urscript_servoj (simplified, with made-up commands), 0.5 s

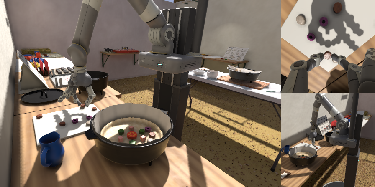R joints 9 42 -16 120 26 24 0, 472 -180 71, 1 -1 -100, 54 -84 1, 22, tips 0 -25 176, 30 120 161, 0 21 178, -30 117 163. Torso joints 836. Base. Camera 810 601 439, -66 -66 -35, -72 70 5
servoj([0.1590, 0.7403, -0.2835, 2.1018, 0.4565, 0.4160, -0.0087])
rq_move(218)
set_thumb([0.000, -0.025, 0.176])
set_index([0.030, 0.120, 0.161])
set_middle([0.000, 0.021, 0.178])
set_ring([-0.030, 0.117, 0.163])
set_torso([0.836])
set_base([0.000, 0.000, 0.0000])

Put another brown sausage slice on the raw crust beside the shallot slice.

servoj([-0.1213, 0.5453, -0.3433, 2.3062, 0.4134, 0.3957, 0.1375])
rq_move(221)
set_thumb([0.000, -0.024, 0.176])
set_index([0.030, 0.122, 0.159])
set_middle([0.000, 0.019, 0.178])
set_ring([-0.030, 0.121, 0.159])
